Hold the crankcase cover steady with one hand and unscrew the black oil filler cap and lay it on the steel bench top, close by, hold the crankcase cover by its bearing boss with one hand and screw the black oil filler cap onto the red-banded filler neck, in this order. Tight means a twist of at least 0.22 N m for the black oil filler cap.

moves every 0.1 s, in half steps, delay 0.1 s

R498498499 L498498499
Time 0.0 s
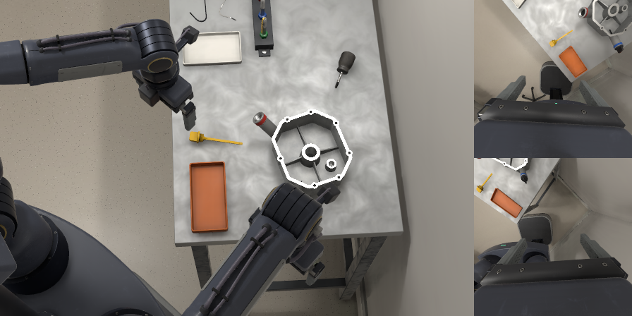C568 R520824337500600500575500434110e473767274 L466844416500600500575500434110e392768394

R498502499 L498502499
R498512499e500514500 L498512499e500514500
R497526498e500528500 L498526499e500528500
R496538500e500540500 L498540499e500540500
R497548501e500542500 L498548499e502542501
R498554499e500544500 L497552498e502544501
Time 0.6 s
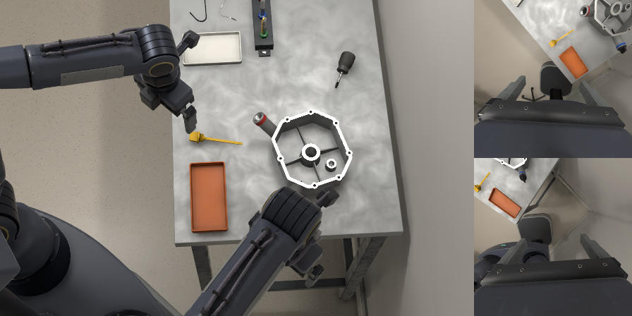C568 R520829337500600500575500434110e473772274 L466849416500600500575500434110e392773394

R498548499e500544500 L497546501e500544500
R498542499e500546500 L497544501e500544500
R498540499e500546500 L498542499e500546500
R498544499e500546500 L498544499e500546500
R498544499e500546500 L498544499e500546500
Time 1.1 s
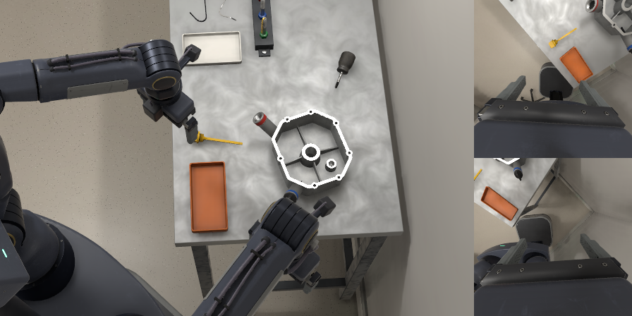C568 R520842337500600500575500434110e473783274 L466861416500600500575500434110e393784394

R498546499e500544500 L498546499e500544500
R498544499e500544500 L498544499e500544500
R497542498e500544500 L498540499e500544500
R497540498e501544498 L498540499e500544500
R498540499e501544498 L498542499e500544500
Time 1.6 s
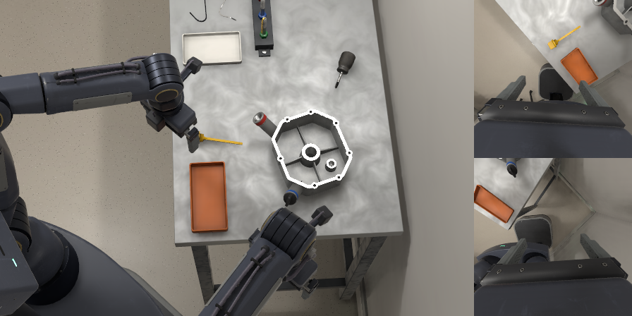C568 R520853337500600500575500434110e473794274 L466873416500600500575500434110e393796394

R498536499e502542501 L498538499e498542499
R498530499e502544501 L498530499e497542498
R498516499e500528500 L498514499e497528498
hold
hold
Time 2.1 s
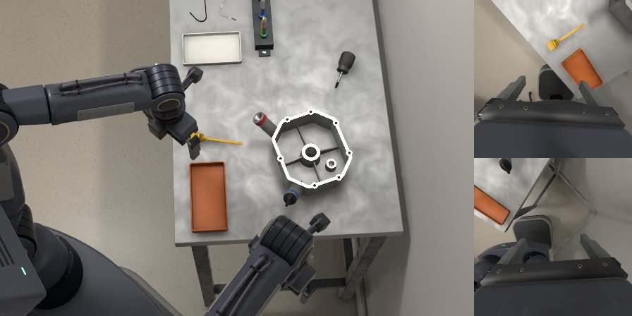C568 R520862337500600500575500434110e473805274 L466881416500600500575500434110e392806394

hold
hold
R497500501501500498496
R498504508504498498500 L507502500501506498500
R500510519509496494483 L521502501500512496493
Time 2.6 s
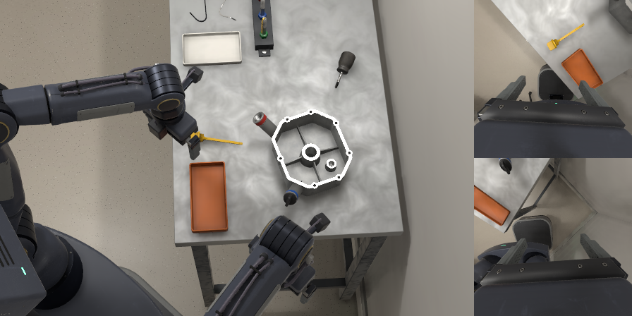C568 R520862337500600500575500434110e473805274 L466881416500600500575500434110e392806394

R502522539519492488500 L543504503501524494500
R503530556528488482465 L565506505501536491486
R503540575536486475500 L587510507503548488500
R504544585541484471476 L598510509504552486492
R504546589544482471500 L606510507503556483500
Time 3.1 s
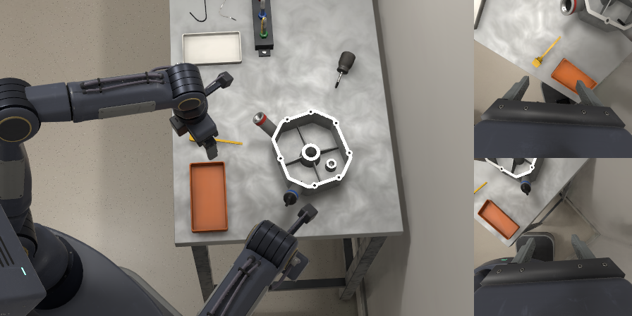C568 R521870351513597522581502441068e471805272 L481883417507600500552496415089e401809397

R506544590547482470479 L608510508503558483493
R504542589546482472500 L606512507503558483500
R504538582543482472490 L606510507503558483492
R501528559531488479500 L606510507503558483500
R499518537520492487500 L606510507503558483493
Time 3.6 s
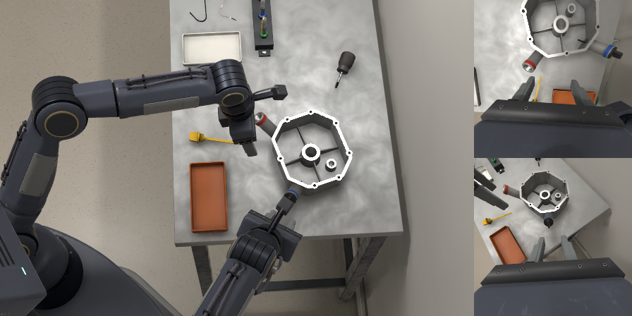C568 R522881373528577558589501455033e473805273 L509886419520598495503495400073e419820403

R497506520511496493500 L603510505505556484500
R498502508505498496500 L594508504504550486500
L569504502503538488500
R497500501 L541502502501524491500
L518500502500512496500
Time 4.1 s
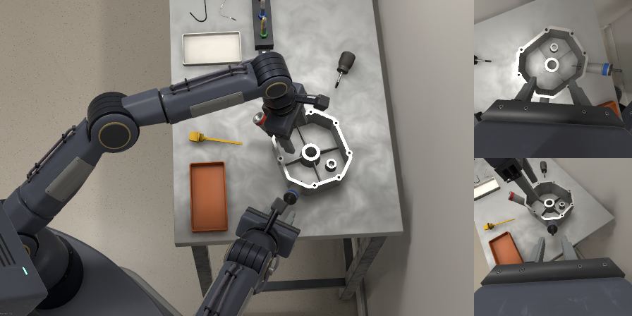C568 R522882376530571564590500457033e475805275 L532888421527595488461499408066e440839405

L507500500501506498497
hold
hold
hold
hold
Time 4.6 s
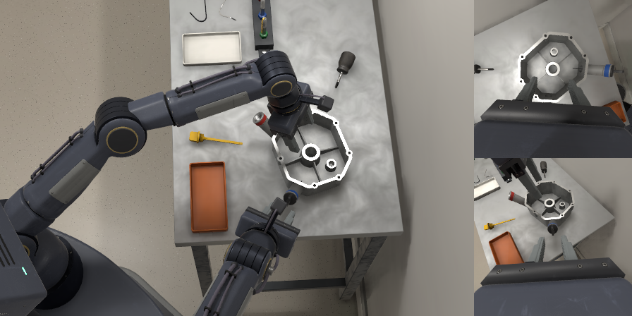C568 R522882376530571564590500457033e476805275 L534888421528595487457500410063e443843405

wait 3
R496498500 L496498500
hold
hold
R498498499
hold
R499500502501500498497 L498500499500500500497
R504510512 L501510498
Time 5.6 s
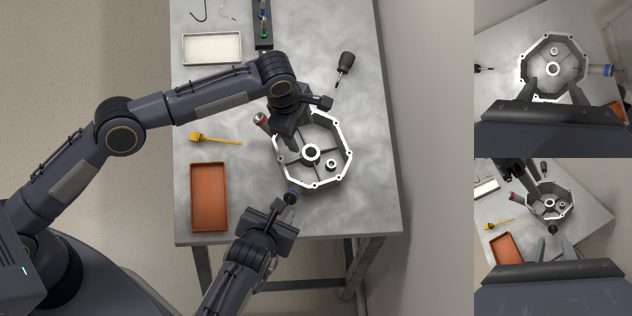C568 R522882376530571564590500457033e475805275 L534888421528595487457500410063e443842405

R510524522 L505524496
R514530530502500501500 L513548494500500500491
R513530532 L517564492
R511526528 L517564492
R508522521 L512550491
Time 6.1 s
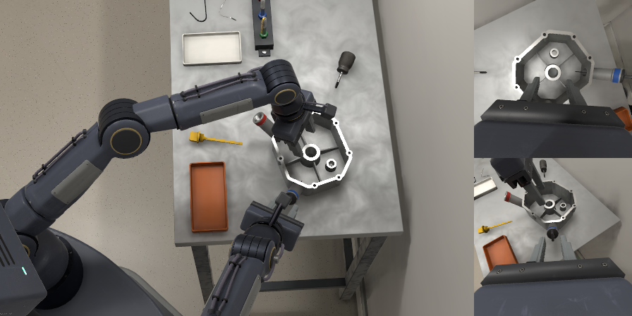C568 R525888382530570564590500457030e484806282 L536897420527595487457500410053e445846405

R505516515500500500497 L510542492
R504510509500500500497 L509536494
R500504504501500498497 L507526497
R498500499501500498497 L504514498
L499506497
